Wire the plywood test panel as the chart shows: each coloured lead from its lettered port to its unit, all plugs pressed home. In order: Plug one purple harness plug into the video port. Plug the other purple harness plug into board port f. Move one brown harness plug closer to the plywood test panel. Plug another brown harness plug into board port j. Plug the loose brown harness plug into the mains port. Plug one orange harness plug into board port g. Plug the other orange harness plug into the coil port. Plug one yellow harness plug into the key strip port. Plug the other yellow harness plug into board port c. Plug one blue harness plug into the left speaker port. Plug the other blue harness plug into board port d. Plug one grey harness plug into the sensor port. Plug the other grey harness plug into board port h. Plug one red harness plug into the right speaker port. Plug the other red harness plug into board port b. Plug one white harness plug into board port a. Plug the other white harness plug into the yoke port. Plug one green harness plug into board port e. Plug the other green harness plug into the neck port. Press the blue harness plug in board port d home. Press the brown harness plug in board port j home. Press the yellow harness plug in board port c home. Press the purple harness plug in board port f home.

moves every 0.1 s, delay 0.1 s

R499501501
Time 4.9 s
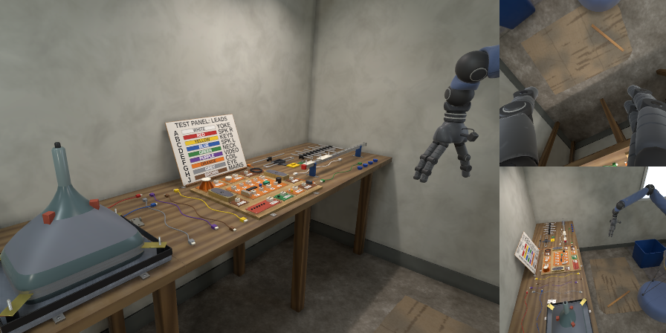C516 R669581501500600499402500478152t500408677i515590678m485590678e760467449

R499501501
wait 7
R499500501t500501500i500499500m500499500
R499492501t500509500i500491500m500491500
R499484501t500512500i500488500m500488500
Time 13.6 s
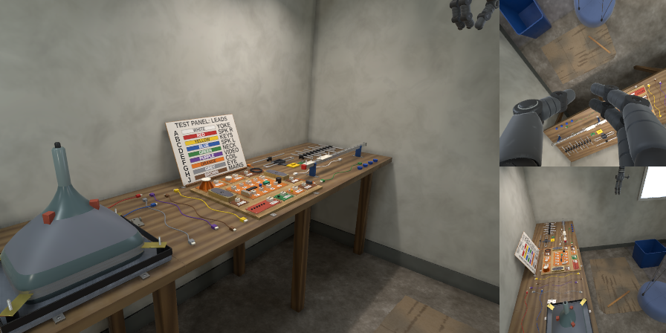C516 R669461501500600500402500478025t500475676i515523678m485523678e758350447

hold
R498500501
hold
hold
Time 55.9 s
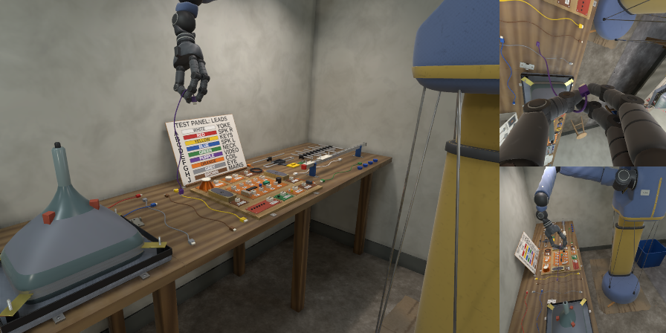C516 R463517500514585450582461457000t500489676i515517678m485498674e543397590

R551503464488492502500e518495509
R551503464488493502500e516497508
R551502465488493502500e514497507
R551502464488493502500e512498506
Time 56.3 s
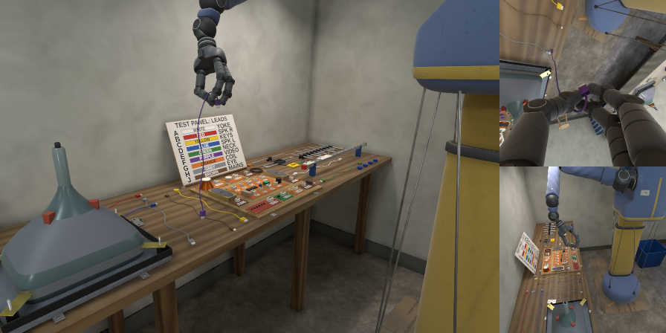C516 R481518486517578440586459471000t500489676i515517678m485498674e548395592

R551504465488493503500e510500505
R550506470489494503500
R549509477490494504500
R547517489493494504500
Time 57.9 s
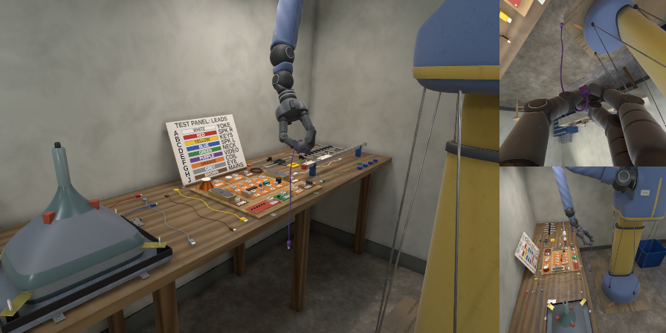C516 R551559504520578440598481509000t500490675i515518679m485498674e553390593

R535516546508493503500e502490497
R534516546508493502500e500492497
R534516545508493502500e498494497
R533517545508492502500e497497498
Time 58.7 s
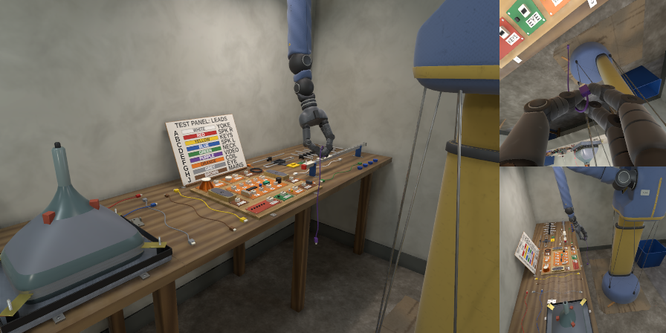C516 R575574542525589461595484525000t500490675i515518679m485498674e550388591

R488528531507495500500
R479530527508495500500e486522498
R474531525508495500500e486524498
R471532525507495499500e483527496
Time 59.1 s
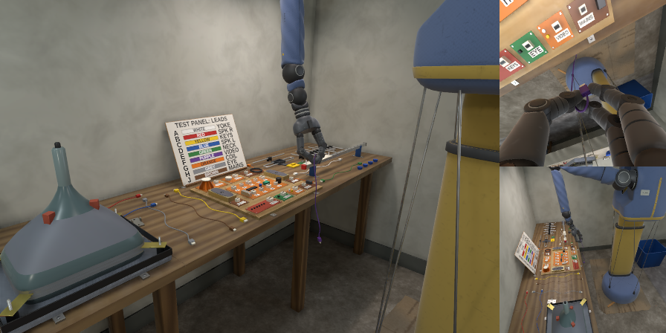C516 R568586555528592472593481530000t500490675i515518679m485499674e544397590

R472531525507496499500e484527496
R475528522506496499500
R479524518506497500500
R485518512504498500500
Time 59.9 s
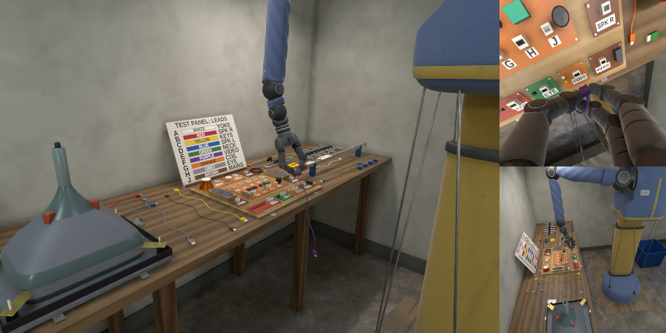C516 R555601567532593483590475535000t500490675i515518679m485499674e536410588

hold
hold
hold
hold
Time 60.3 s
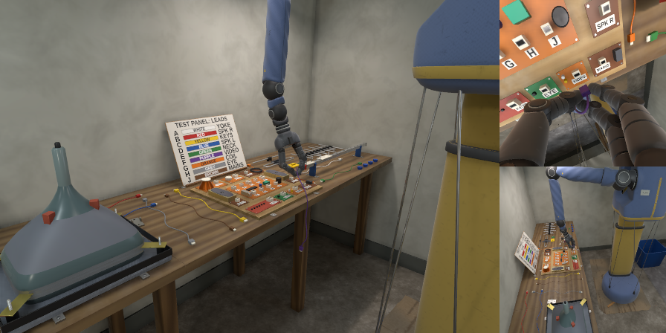C516 R555601567532593483591476535000t500490675i515518679m485499674e536410588

hold
hold
hold
hold
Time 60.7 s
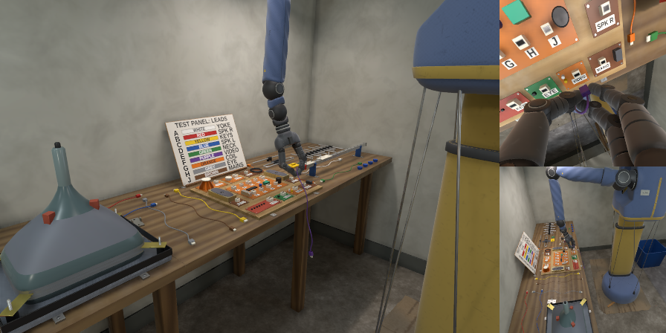C516 R555600567532593483591476535000t500490675i515518679m485499674e536410588

hold
hold
hold
hold
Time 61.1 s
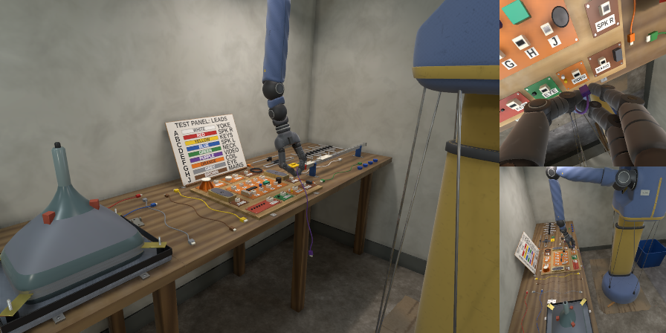C516 R555600567532593483591476535000t500490675i515518679m485499674e536410588

hold
hold
hold
hold
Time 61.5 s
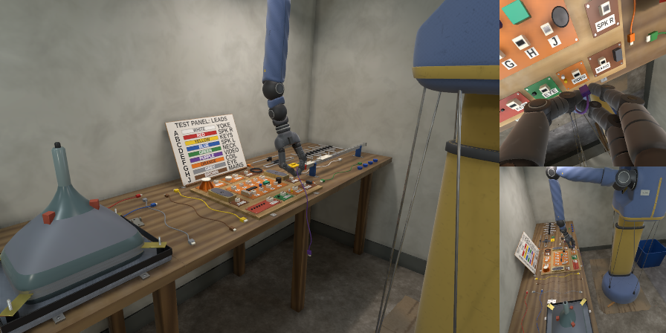C516 R555600567532593483591476535000t500490675i515518679m485499674e536410588

hold
hold
hold
hold
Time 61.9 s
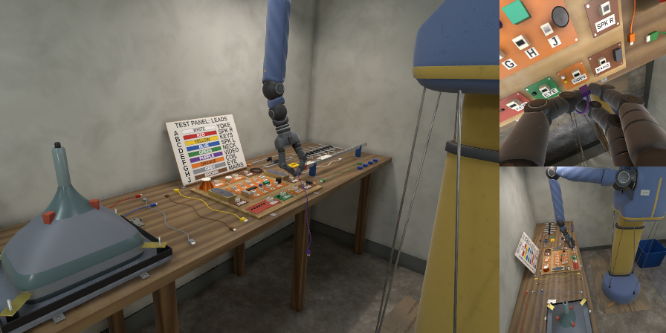C516 R555600567532593483591476535000t500490675i515518679m485499674e536410588

hold
hold
hold
hold
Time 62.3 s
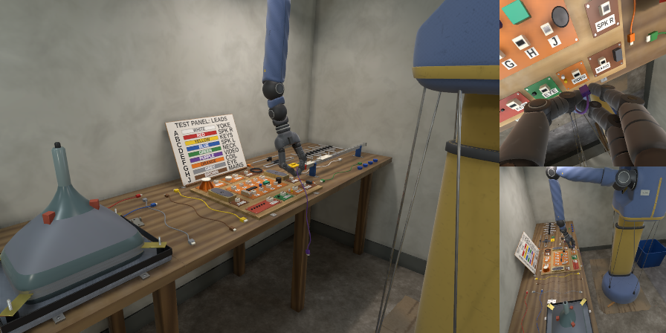C516 R555600567532593483591476535000t500490675i515518679m485499674e536410588

hold
hold
R499507500501501500500
R497515501501502499500
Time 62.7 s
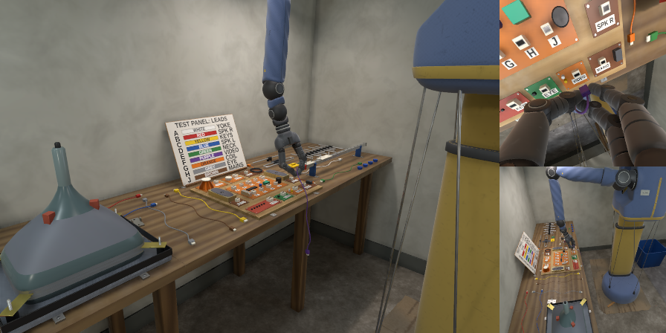C516 R555601567532593483591475535000t500490675i515518679m485499674e536410588

R496521501501502498500
R496522500501502498500
R499518499
R501511499
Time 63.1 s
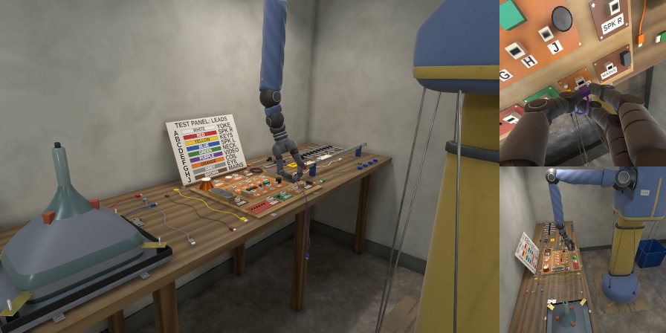C516 R553610568534593483591473531000t500490675i515518679m485499674e531419585

R502505499
hold
hold
hold
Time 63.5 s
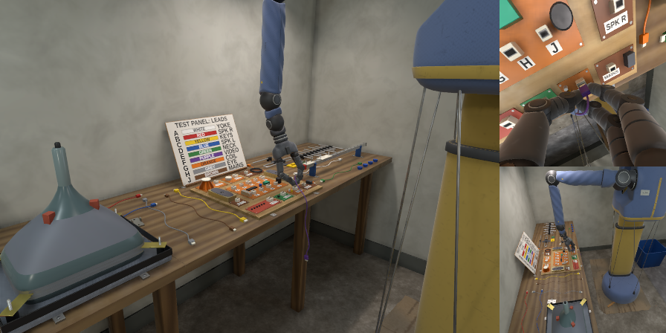C516 R554611567534593484591473531000t500490675i515518679m485499674e531420585

hold
hold
R500500499
hold
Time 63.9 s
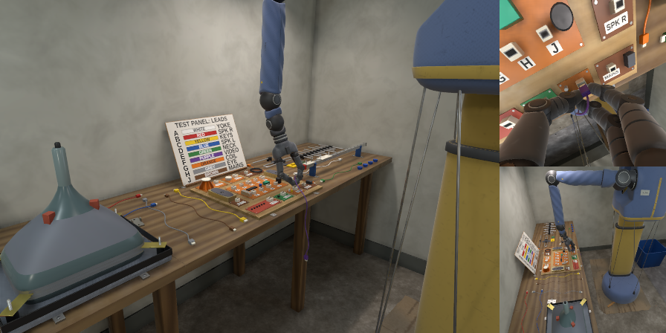C516 R554611567533593484591473531000t500490675i515518679m485499674e531420585

R500500500
hold
hold
hold
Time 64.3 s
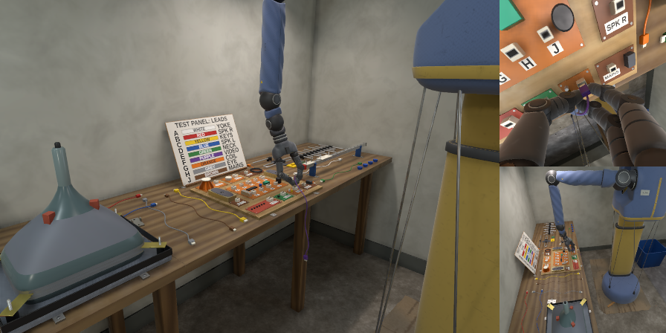C516 R553611568533593484591473531000t500490675i515518679m485499674e531420585

R501501499
R502502498
R502503498
R503503498
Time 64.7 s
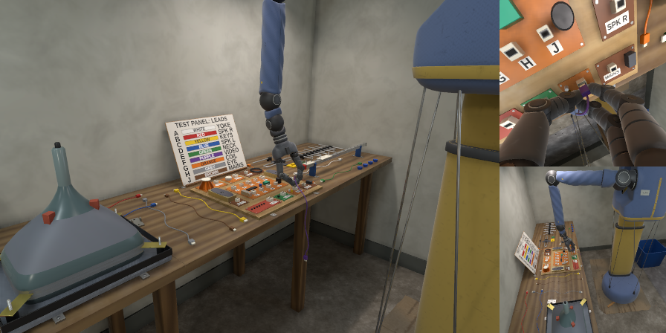C516 R554611567533593484591473531000t500490675i515518679m485499674e530421585

R502503498
R501503499
R501500500
hold
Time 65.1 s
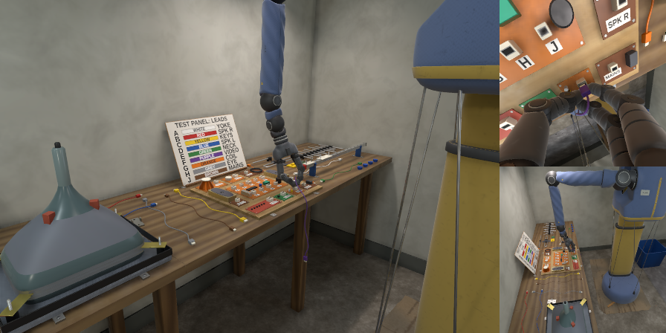C516 R554612567533593484591473531000t500490675i515518679m485499674e530421585

hold
hold
hold
hold
R501502499
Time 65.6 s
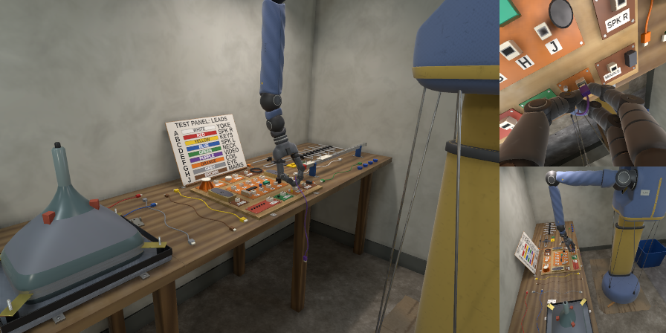C516 R554612567533593484591473531000t500490675i515518679m485499674e530421585

R501504499
R500506499i500474489
R500506499
R501507499
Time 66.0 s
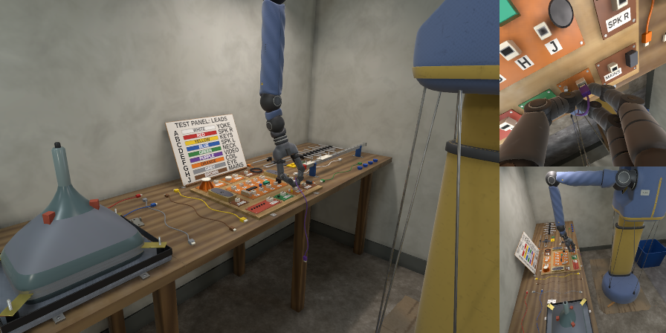C516 R554613567534593484591473531000t500490675i515518679m485499674e530422584

R501508499
R501509499
R501509499
hold
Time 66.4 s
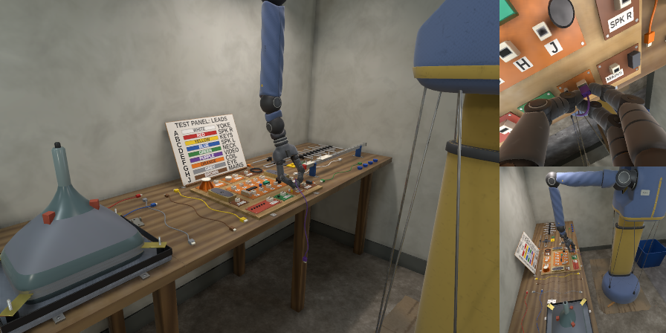C516 R554614567534593484591472531000t500491675i515519679m485499674e529424584

hold
hold
hold
hold
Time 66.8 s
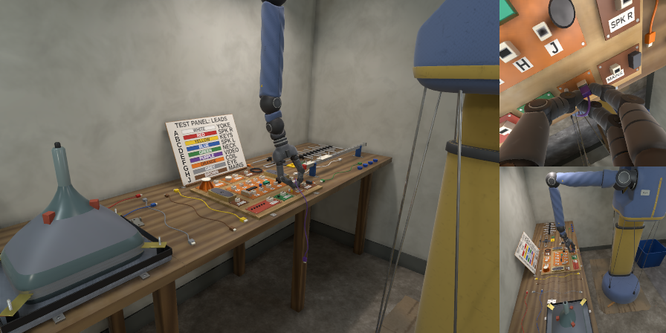C516 R554614567534593484591472531000t500491675i515519679m485499674e529424584

R501504499
R501502499
R501501499
R501500499t500517491i500479492m500492496
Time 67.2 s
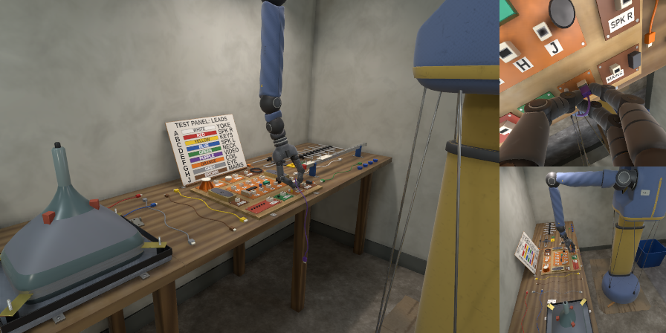C516 R554614567534593484591473531000t500491675i515519679m485499674e529423584

Rt500506498i500493498m500497499
Rt500499500i500501500m500501500
Rt500498500i500502500m500502500
Rt500497500i500503500m500503500
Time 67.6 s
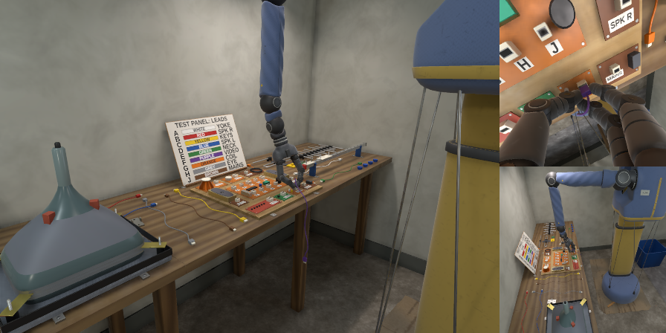C516 R554614567533593484591473531000t500488676i515521680m485500674e529423584

Rt500497499i500503499m500505500
Rt500488500i500510498m500517502
Rt500489501i500508499m500520503
Rt500491501i500503499m500517503
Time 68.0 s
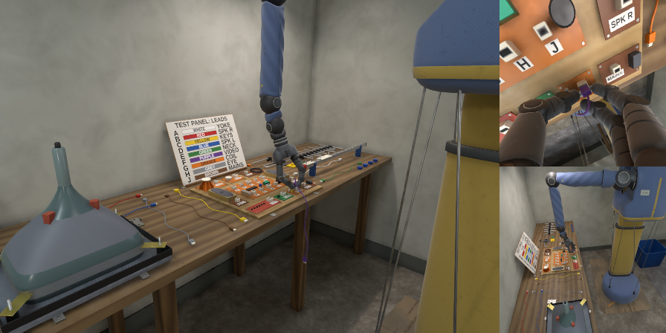C516 R554614567534593484591473531017t500481675i515528678m485514676e529423584

Rt500492502i500497500m500510502
R500501499t500491502
Rt500490503i500497500
Rt500489503i500498500
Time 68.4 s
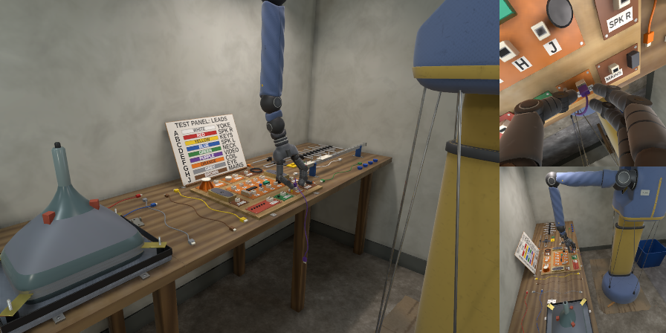C516 R555614567534593484591473532023t500479675i515525678m485523678e529423584

Rt500489503m500501500
Rt500488504
Rt500487504
Rt500486504
R498501498
R496498499t500485504
R495493499
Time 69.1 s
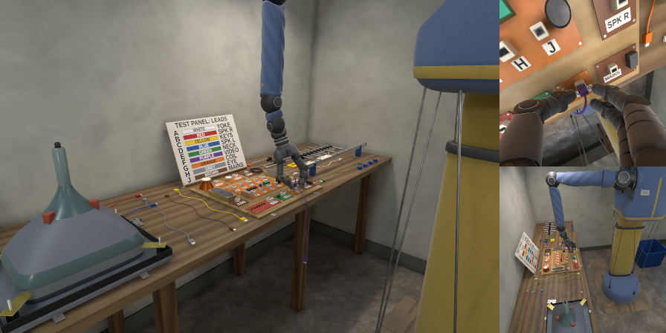C516 R554613567534593484591473532026t500475676i515525678m485524678e530422584

R494484500t500486503
R492473501t500486502i500503500m500503501
R494461503t500501499
R496453502t500508498m500503500
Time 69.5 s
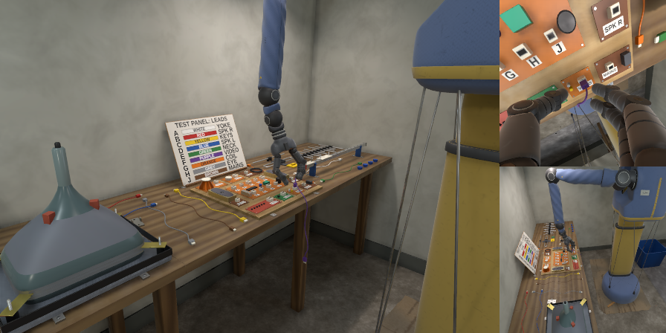C516 R551602568533593484591473531042t500461679i515526678m485526678e534412587

R500450501501501499500t500509498e524457509
R502453500502504499500t500504499i500502500m500503500e525460508
R504464497503510499500i500502500e520469505
R507477495505516499500t500500499m500502500e516480504
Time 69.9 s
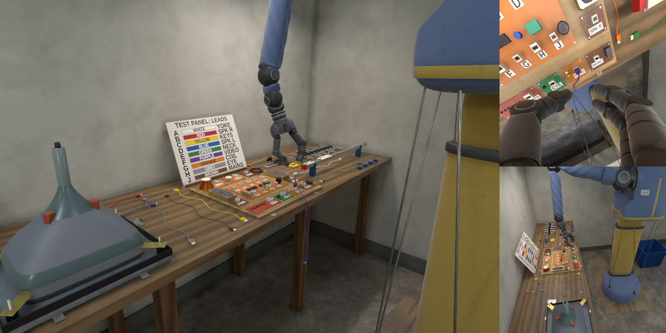C516 R551583568532593485593472524036t500469677i515529678m485529678e544394590

R510492491508523499500
R511503489511528499500
R512509489511531499500
R513511488511532499500
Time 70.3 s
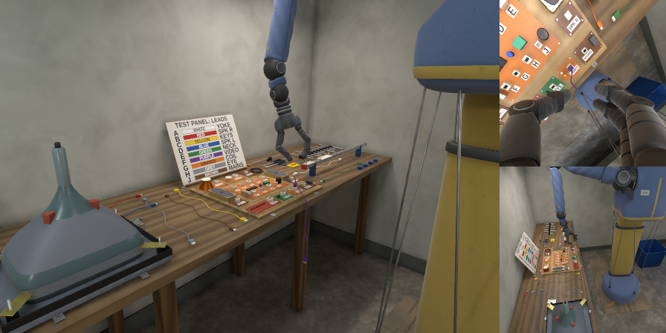C516 R555583564528595486594470484037t500469676i515529678m485530678e547393591

R513511488511532499500e502510504
R514511488511533499500
R512511488510533500500
R513511488509533501500
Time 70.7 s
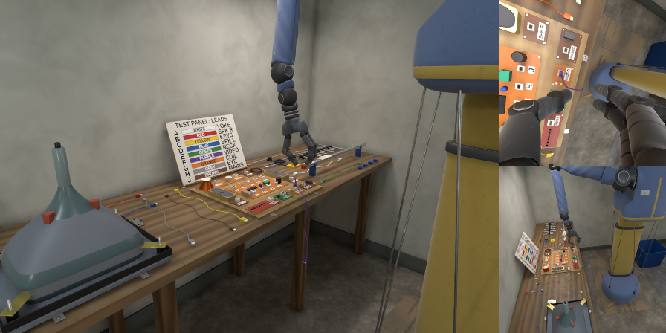C516 R560587559524597489575475439037t500469676i515529678m485530678e548397592

R513511488509533501500
R513511488509533501500e499512502
R513511488508533501500
R512511489507533501500
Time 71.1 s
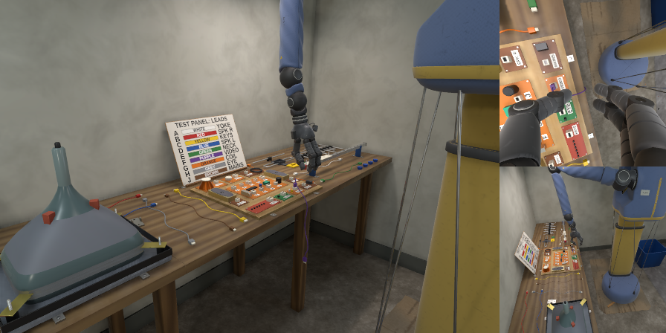C516 R565592555518598491538485409037t500469676i515529678m485530678e547402593

R513511489507533501500
R513511487507533502500
R513511487506533502500e494515499
R512511488506534502500
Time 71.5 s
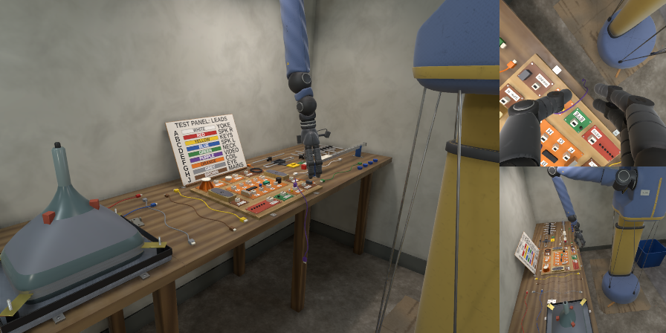C516 R570596550512599494491495401037t500469676i515529678m485530678e543409592

R513511488505534503500
R513511488505534503500
R513511488504533503500
R513511488504533503500
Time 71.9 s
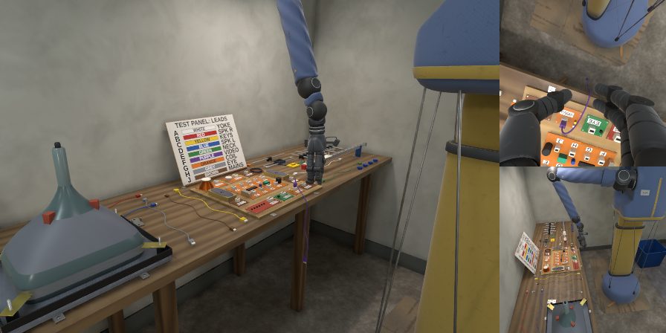C516 R575601546506600497445501417037t500469676i515529678m485530678e537417589

R513513489503533503500
R511515489503531504500
R509521491504525505500
R508527493504518505500
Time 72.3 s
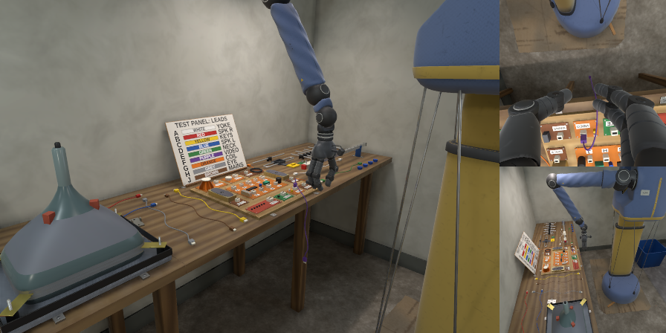C516 R579607542501600500415501448037t500469676i515529678m485530678e529430584

R505532495505511505500
R503535498506505505500e482547478
R502539498506502505500e488549479
R502545500507501505500e489555474
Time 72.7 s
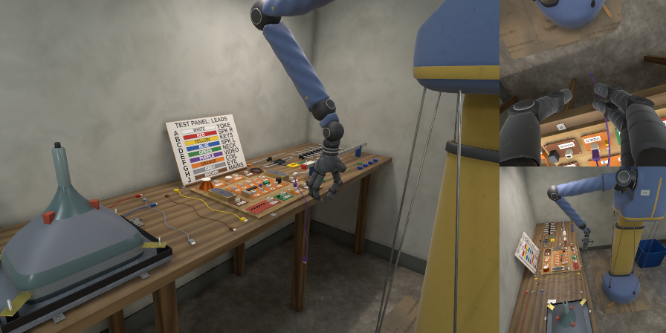C516 R580621541494600508410498457037t500469676i515529678m485530678e521451574

R501550499508500506500e488559469
R500552498508499506500e491560466
R500551499508499506500e496557467
R500551499509500506500e501555468
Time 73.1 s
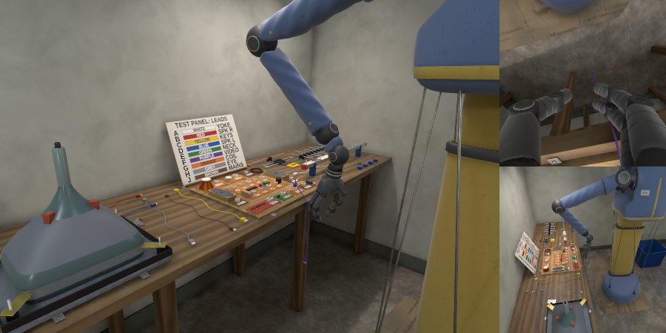C516 R580642541486597518410495457037t500469676i515529678m485530678e517477560

R501549499509500506500e507550474
R500544499508500505500e515541485
R500535500506500504500e515531492
R500525501504500503500
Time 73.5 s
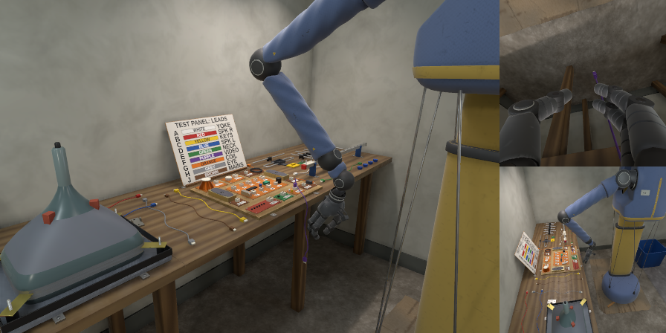C516 R580661541480594528410494457037t500469676i515529678m485530678e522495552

R500515499503500502500
R501506500
hold
hold
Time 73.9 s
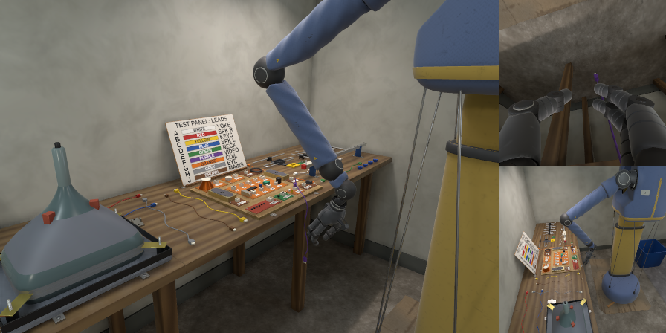C516 R580664541478593530410493457037t500469676i515529678m485530678e524499551

hold
R500502500501497499500t500499500i500501500m500501500
R499503501502493498500
R498505503503487497500t500499500e501500500
R497507504504482495500e501501500
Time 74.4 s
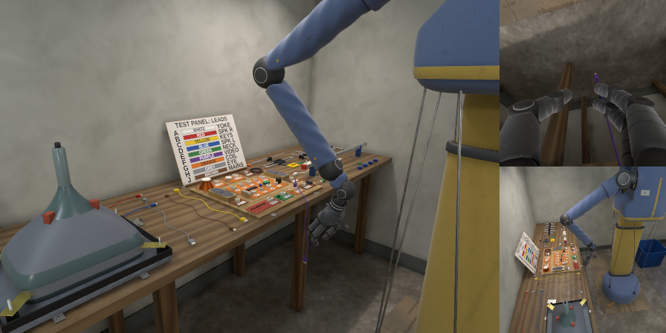C516 R579665541478593531413496450039t500469676i515530678m485530678e524500550

R496510506506476493500e502503499
R494512505507472492500e500505495
R495512506508471492500e501505496
R494512506508471492500e501505497
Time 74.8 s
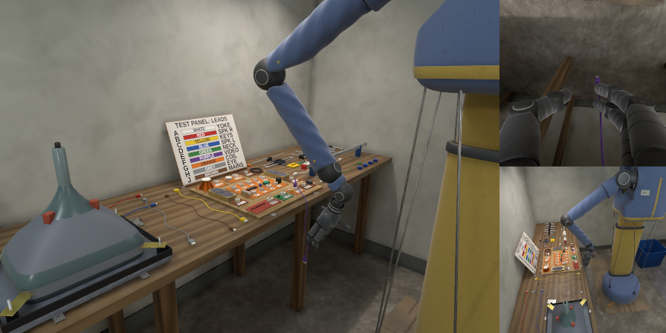C516 R577669544477592530437509423039t500468676i515530678m485530678e524502548

R495511507509470491500e503504500
R495511507509470492500e505504501
R495512507509471492500e503505498
R494513506508472492500e501506495
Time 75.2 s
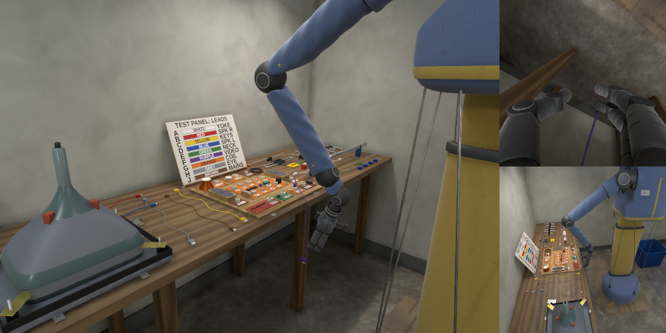C516 R574674547474592531476525406039t500468676i515530678m485530678e526505547

R492514501507476493500e501505496
R491514499506482495500
R490514496504488497500
R489513494502493498500
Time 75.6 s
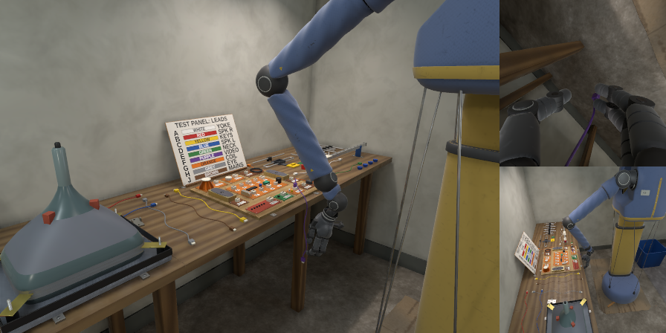C516 R571679548473591531507534406039t500468676i515530678m485530678e526507545

R493509494
R495506496
R498503497
hold
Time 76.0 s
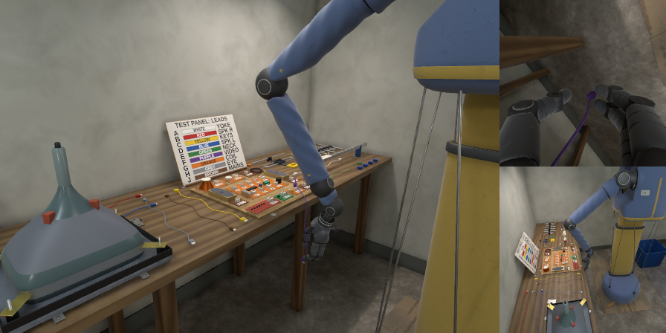C516 R567683545473591531513536408039t500468676i515530678m485530678e526509542

hold
hold
R498503499t500502500i500498500m500498500
R496506498500500501500t500506499i500495499m500495499
